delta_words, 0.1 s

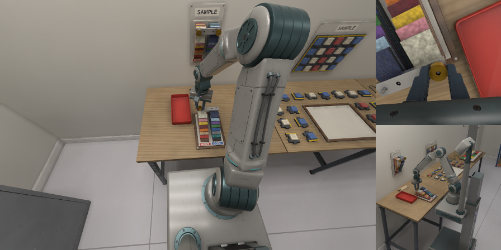R 69 594 523, 0 100 0, -97 0 25, 26. Base. Head -5 56. Camera 695, 0 83 56, 100 0 0

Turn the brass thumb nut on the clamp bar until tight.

R right 0 cw 28 close 25 B500500500
